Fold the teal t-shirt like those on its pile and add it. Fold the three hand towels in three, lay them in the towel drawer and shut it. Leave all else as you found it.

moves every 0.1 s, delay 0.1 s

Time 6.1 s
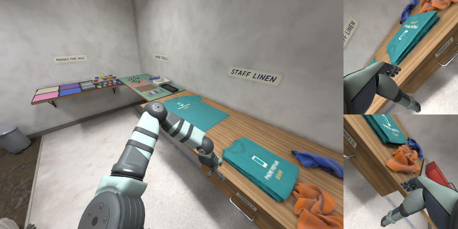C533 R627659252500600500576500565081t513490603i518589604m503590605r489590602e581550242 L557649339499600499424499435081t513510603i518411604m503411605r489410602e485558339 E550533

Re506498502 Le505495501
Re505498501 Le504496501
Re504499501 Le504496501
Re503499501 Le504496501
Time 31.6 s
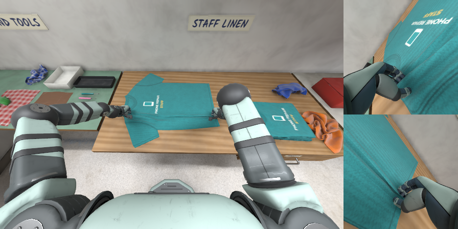C555 R573668363500600501502499600008t514532602i518552604m503554604r490552603e547564309 L426669365500600500499500400022t512478604i517443605m504442605r490443602e403571294 E500555

Rt499497501i500499500 Lt502480494i500510497m500505498r500504500
Rt500502500i499497499m500499500 Lt503477491i500513496m500508498
Rt500504499i499497499m500498500 Lt502484493r500503500
Rt501512496i499493498m500496499 Lt502485493i499511497m500506499
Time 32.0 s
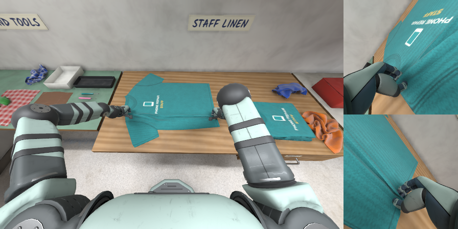C555 R573668362500600501502499600009t513531603i517552604m503553604r490550603e547564309 L426669365500600500499500400002t514463601i518449604m503447604r490447602e403571294 E500555

Rt502520491i500488496m500494498 Lt502484492i499512496m500506498r500503500
Rt502520490i500486495m500494498r500499500 Lt502483492m500507498r500503500
Rt502519491m500494498r500498500 Lt502482491i500513495r500503500
Ri499486495m501494498 Li500514495m501507498r500503499
Rt502520490i499485495m501493498r500498500
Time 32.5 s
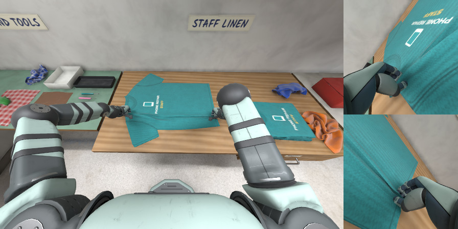C555 R573668362500600501502499600003t514535602i518551604m503550604r490548603e547564309 L426669365500600500499500400001t514462601i518449604m503449604r490450603e403571294 E500555

Rr500498499 Lt502481490m500507497r500503499
Rt502521489i500484494m500493497 Lm500507497
Rm500493497r500498500 Li499515494
hold
Lm500507497
Rt501522489m500493497
hold
R500501499i497484494
R500497500r500499499 L500497499
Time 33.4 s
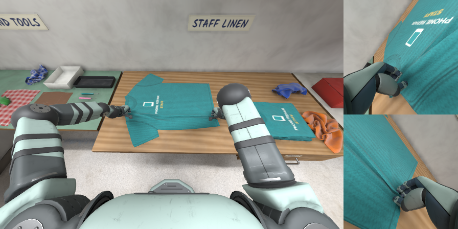C555 R573668363500600501502499600002t515534602i520550605m503549604r490546603e547564309 L426669365500600500499500400001t514463602i518449605m503449604r489451602e403571294 E500555

R500494500 L500493500
R501491501t502523488i499483493m500492497r500499500 L501490501
R501489501r500499500 L501489501r500502500
R502489501 L500489501
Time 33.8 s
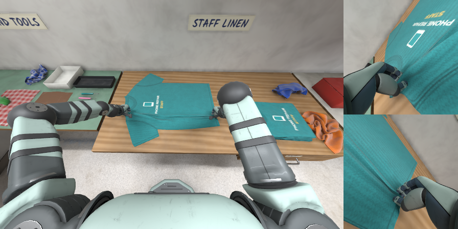C555 R573665363500600500502500600002t515534603i519550605m503548604r489545602e547562308 L426667365500600500498500400001t514462602i518449605m503450604r489452602e403569293 E500555

R501488501r500498500 L500488502
R501484505t501524488 L501483505
R501479508 L501478507
R501477509 L501475509
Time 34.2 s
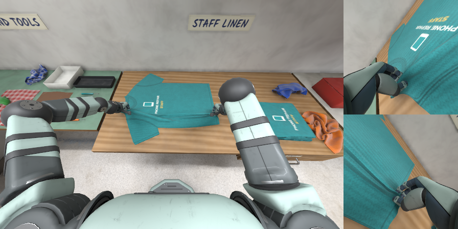C555 R573659365500600501502500600002t515534603i520550605m503548605r489544603e547558307 L426661367500600500499500400000t514462602i518449605m503450604r489452603e403566293 E500555

R501476509i497483493 L501476509e503492501
R501475509m501492497 L501476509e503493501
R501476509 L500476509
R501476510t501524487m501491496 L500475509
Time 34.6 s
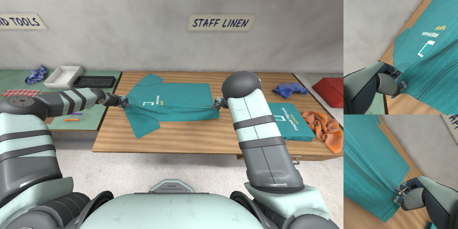C555 R574649369500600500502500600002t515534603i522549605m503548605r489544603e546552306 L426651371500600500499500400000t514462602i518449605m503450604r489452603e403561293 E500555

R501477509t502525487r500499500 L500476508
R501476509 L501476508
R501476509 L501476509
R501476509i494484493e501494498 L501475509
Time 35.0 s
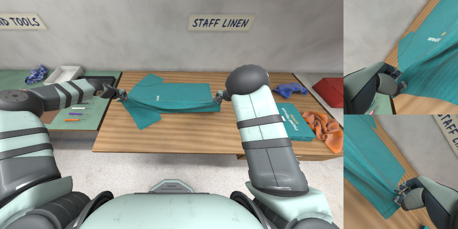C555 R574639373500600501502499600000t514535603i523548605m503548605r489543603e547547304 L426640376500600500499500400000t514462602i518449605m503450604r489452603e405556293 E500555

R501476509e501494498 L500476509
R501476509e503494498 L500475509
R501476509i498482492e505495499 L501476508m501507497
R501476508 L501475508
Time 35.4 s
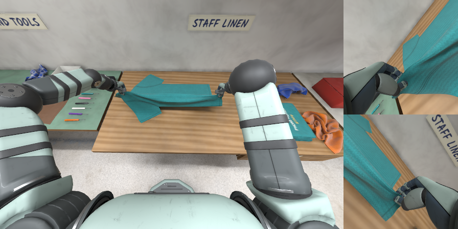C555 R574629378500600500502500600000t513536603i517549606m503548605r489543603e547543303 L426631380500600500499500400000t514462602i518449605m503450604r489452603e407552294 E500555

R501477508 L500476508
R501476509 L500476509
R502476509 L500476509
R502476509 L501475509
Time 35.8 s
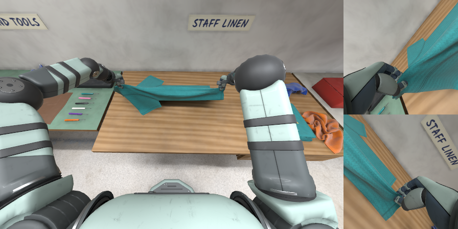C555 R574619382500600500502500600000t512536603i516550606m502548605r489543603e548540302 L426621385500600500499500400000t515462602i518449605m504450604r489453603e410548294 E500555

R501476509 L501475508
R500476508 L501476508
R501476508 L500476508
R501476509 L500476508
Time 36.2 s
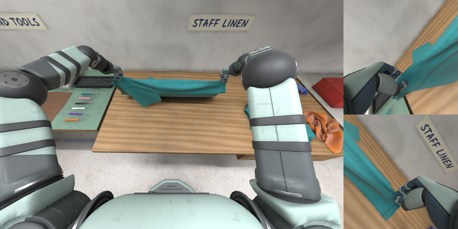C555 R574608387500600500502500600000t512536603i516550606m502548605r489543603e552537300 L426609390500600500499500400000t515462602i518449605m504450604r489453603e417544296 E500555

R501478508 L500478507
R501487504 L501486504
hold
R500499498
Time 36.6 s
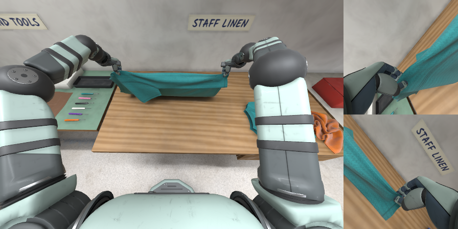C555 R574602390500600500502500600000t512536603i516550606m502548605r489543603e554536300 L426603392500600500499500400000t515462602i518449605m504450604r489453603e420543297 E500555

hold
hold
hold
L500499497
L499499496
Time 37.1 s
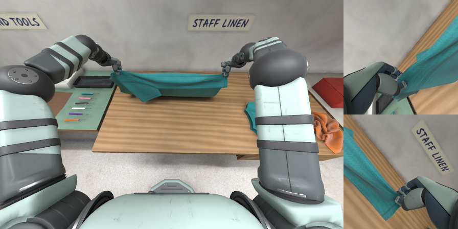C555 R574602389500600500502500600000t512536603i516550606m502548605r489543603e554536300 L426604392500600500499500400000t515462602i518449605m504450604r489453603e420543297 E500555

hold
hold
hold
hold
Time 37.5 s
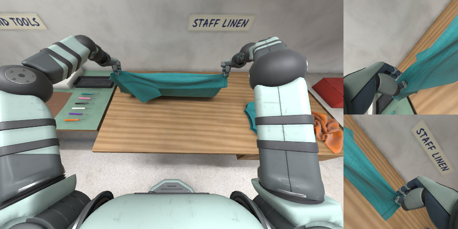C555 R574602389500600500502500600000t512536603i516550606m502548605r489543603e554536300 L425604392500600500499500400000t515462602i518449605m504450604r489453603e420543297 E500555

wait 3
R500505492 L500505492
R500511485 L500511485
R499512482 L499512482
R499511482 L499512482e485504494
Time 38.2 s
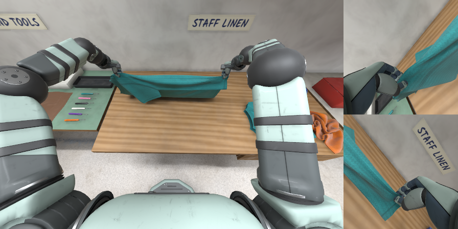C555 R574605387500600500502500600000t512536603i516550606m502548605r489543603e552535299 L425606389500600500499500400000t515462602i518449605m504450604r489453603e416542295 E500555

R500512483 L500512483e486506494
R501514483 L500513483
R501515483 L501513483
R501514482 L501514483
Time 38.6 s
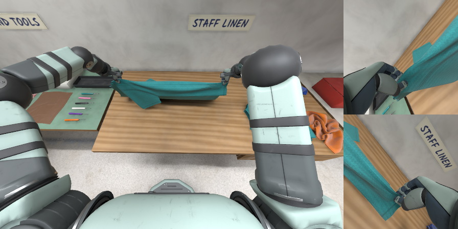C555 R574610380500600501502499600000t512536603i516550606m502548605r489543603e548534298 L425612382500600500499500400000t515462602i518449605m504450604r489453603e409543291 E500555

R500515482 L500515482
R500515482 L500515481
R500515482e493505502 L500515482
R500515482e493506503 L500515483
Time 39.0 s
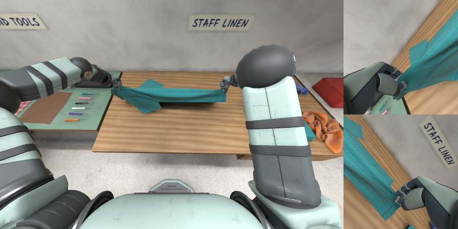C555 R574617373500600501502499600000t512536603i516550606m502548605r489543603e545533298 L425619375500600500499500400000t515462602i518449605m504450604r489453603e404544288 E500555

R500516482 L500515482
R500516482 L500515482
R500515482e502501501 L501514482
R501515482e507498500 L501515482
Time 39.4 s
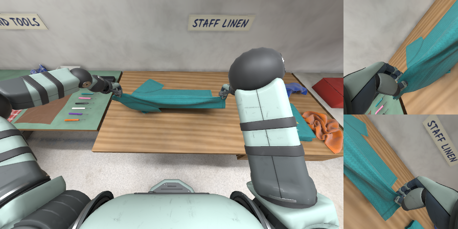C555 R574624366500600501502499600000t512536603i516550606m502548605r489543603e542535298 L425626368500600500499500400000t515462602i518449605m504450604r489453603e399547285 E500555

R501515482 L500515482
R500515482 L500515482
R500515482e505502502 L500515482
R500515482e510500502 L500515482
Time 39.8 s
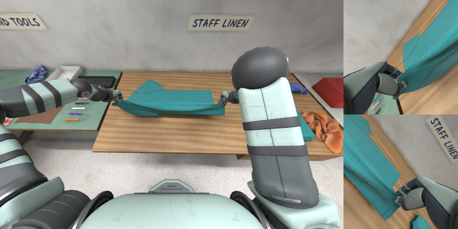C555 R574631359500600501502499600000t512536603i516550606m502548605r489543603e543535298 L425632361500600500499500400000t515462602i518449605m504450604r489453603e395549282 E500555

R501515482e508503503 L500515482
R500515482 L501515482
R500516482 L501515483
R500516483 L500515483
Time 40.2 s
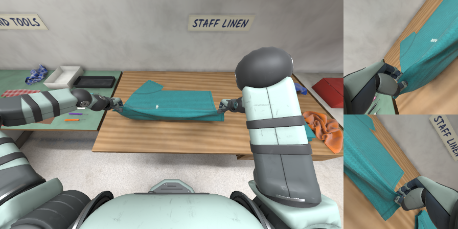C555 R573638352500600501502499600000t512536603i516550606m502548605r489543603e545535299 L425639354500600500499500400000t515462602i518449605m504450604r489453603e392552279 E500555

R501515483 L500515483
R501515482 L501515482
R501515482 L500515482e493511494
R500515482 L500514483
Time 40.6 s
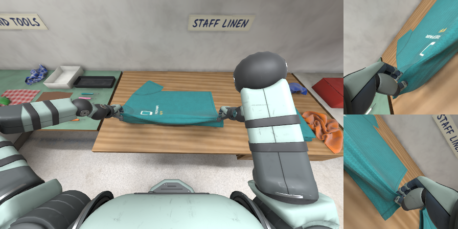C555 R573645345500600501502499600000t512536603i516550606m502548605r489543603e547538301 L425646346500600500499500400000t515462602i518449605m504450604r489453603e389555277 E500555

R500515482 L500515483
R500515482 L500515482
R501516483 L500515482
R501516483 L501515482
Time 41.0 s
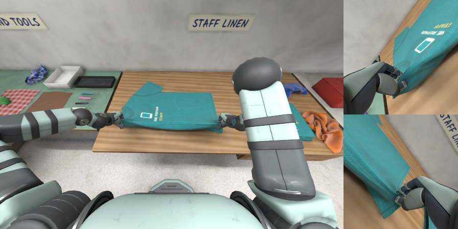C555 R573651338500600501502499600000t512536603i516550606m502548605r489543603e548542303 L425653340500600500499500400000t515462602i518449605m504450604r489453603e386560274 E500555

R501516482 L501515483
R500514482 L500515483
R500511484 L500511484
R500508485 L500507485
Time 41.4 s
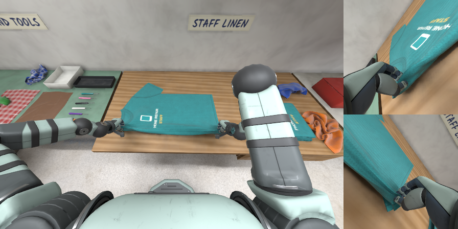C555 R573658331500600501502499600000t512536603i516550606m502548605r489543603e551548305 L425660333500600500498500400000t515462602i518449605m504450604r489453603e384563272 E500555

R501506486 L500506486
R501506486 L500506486
R501507486 L501506486
R501506486 L500506486
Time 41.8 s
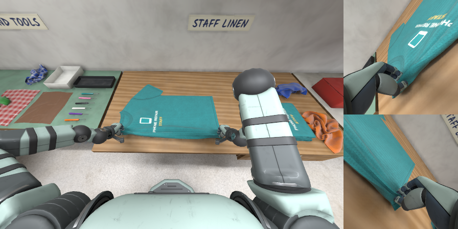C555 R573662325500600501502499600000t512536603i516550606m502548605r489543603e553551307 L425663327500600500498500400000t515462602i518449605m504450604r489453603e382566269 E500555

R501506486 L500506486
R501506487 L501505487
R500504491 L500503491
hold
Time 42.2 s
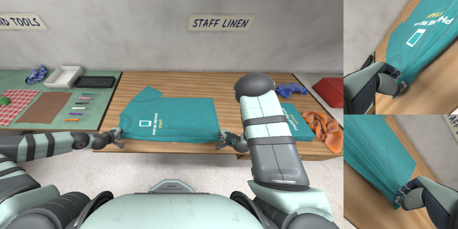C555 R573664320500600501502499600000t512536603i516550606m502548605r489543603e556554308 L425666321500600500498500400000t515462602i518449605m504450604r489453603e381568266 E500555

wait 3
L501499499
L501499500
hold
hold
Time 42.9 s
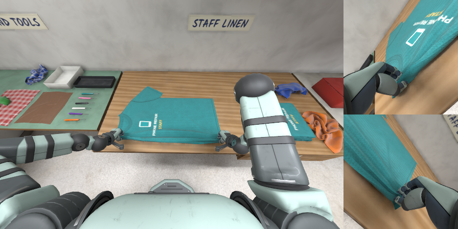C555 R573665319500600501502499600000t512536603i516550606m502548605r489543603e556555308 L425666321500600500498500400000t515462602i518449605m504450604r489453603e381568266 E500555

L501499499
hold
Rt504523488 Lt501482491i499514495m500506498
R501499498t503517492i501486494m501493497r500501500 L501499498t501485493i499513496
R501499496t501504499i501494498m501498499r500504500 L501499497t501486494i499512496m500505498
R501500496t500492502i501501500m501503500r500506500 L500499496t500491496i500509497m500503499r500500499
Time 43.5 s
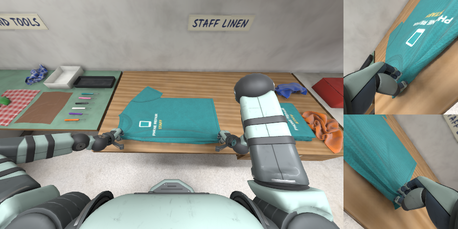C555 R573665318500600501502499600001t513535603i518549606m503549605r489544603e557555308 L425666320500600500498500400001t514463602i517449605m504450605r489453603e381568266 E500555

R501500496t500494502i500500499m501501500r500506500 L500499495t499501500i500504499m500501500r500497500
R501500496t500491501i500504500m500504500r500507500 Lt498512502i500497500m499495500r500493500
R501500496t500496500i500501500m500501500r500503500 L501499496t498510502i500499500m499498500r500496500
R501500496t500494500i500504500m500503500r500504500 L501499496t499513502i500495500m500495500r500495500
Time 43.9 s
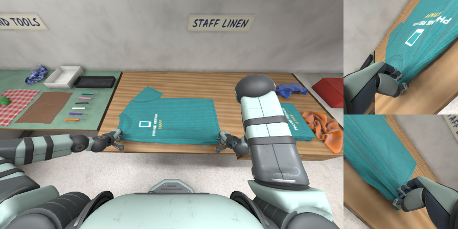C555 R573665317500600501502499600012t513527605i518552605m503552605r489551603e557555308 L425666319500600500498500400008t513469603i517449605m503448605r489448603e380568265 E500555

R501499496t500499500i500501500m500501500r500501500 L500499496t500505501i500498501m500499501r500498500
R501499496t500497500i500504500m500504500r500504500 L500500496t500505500i500495500m500496500r500496500
R501499496t500500499i500501500m500501500r500502500 L501500496t500501500i500498500m500499500r500498500
R501500496t500497500i500504500m500504500r500505500 L501499496t500504500i500496500m500496500r500496500
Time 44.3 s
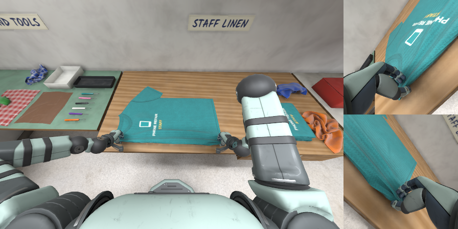C555 R573665316500600501502499600018t513524605i518555605m503554605r489554603e558556308 L425666318500600500498500400020t513477604i517444605m503445605r489444602e380569264 E500555

R501500496t500499500i500501500m500501500r500501500 L501499496t500501500i500499500m500499500r500499500
R501500496t500496500i500504500m500504500r500504500 L501499496t500504500i500496500m500495500r500496500
R501500496t500499500i500501500m500501500r500501500 L500499496t500501500i500499500m500499500r500499500
R501500495t500496500i500504500m500504500r500504500 L500499496t500504500i500496500m500496500r500496500
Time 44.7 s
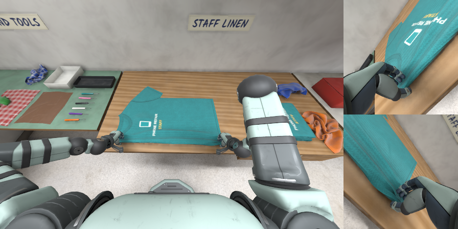C555 R573665315500600501502499600024t512521604i518558605m503557605r489558603e559556308 L425666317500600500498500400026t512480604i517441605m503441605r489441603e379569263 E500555

R501498495t500499500i500501500m500501500r500501499 L500498497t500501500i500499500m500499500r500499500
R501493497t500496500i500504500m500504500r500504499 L500493498t500504500i500496500m500496500r500496500e498500492
R501487499t500499500i500501500m500501500r500501500 L500487498t500501500i500499500m500499500r500499500
R501484499500499500500t500496500i500504500m500504500r500504500e496486497 L500483498t500504500i500496500m500496500r500496500
